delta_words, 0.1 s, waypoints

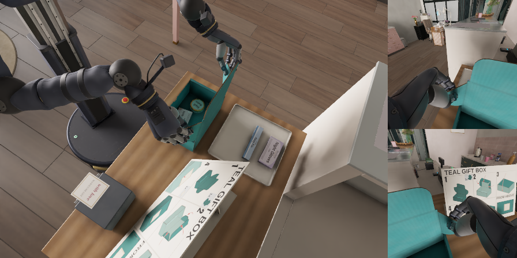R 28 587 289, 56 82 15, 32 -5 -95, 0, tips 15 39 124, 21 53 125, 4 53 125, -13 51 122, -27 51 109. L 161 587 507, 13 82 -56, -99 5 -16, 0, tips 15 -39 123, 20 -52 125, 4 -53 124, -13 -52 122, -27 -50 110. Base. Camera 1632, 7 89 45, 100 -8 0

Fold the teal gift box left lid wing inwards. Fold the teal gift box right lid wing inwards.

R right 8 down 1 away 36 tipaway 2 cw 13t501512495i500493497m500499499r500497499l500501500 L left 29 down 1 near 24 tipnear 1 ccw 13 tipleft 2t502490497i500506498m500503499r501504498l500500500 B500500500
